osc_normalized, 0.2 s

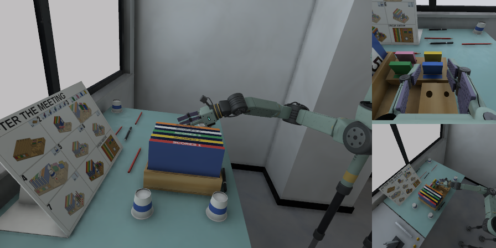R 853 -173 882, 88 2 -48, 3 -100 1, 57. Base. Camera 813 675 1269, 2 -91 -41, -99 -7 10

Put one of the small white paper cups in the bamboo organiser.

[-0.139, -0.142, 0.072, -0.023, 0.195, -0.002, -0.02, 0.000, 0.000, 0.000]
